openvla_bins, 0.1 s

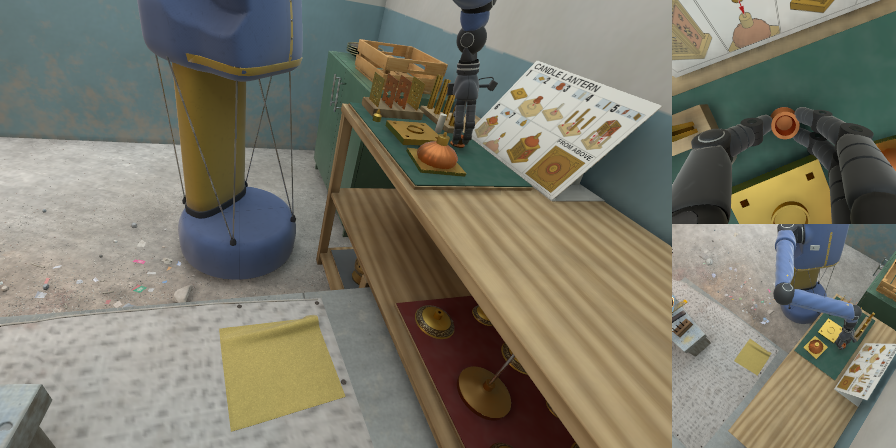R 384 -275 1062, 7 85 52, -17 52 -83, 27, tips 0 -26 177, 15 23 179, -15 23 179. Camera 1191, 16 -79 -59

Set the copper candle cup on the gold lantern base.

128 128 128 128 128 128 19 128 131 127 128 128 128 128 128 128
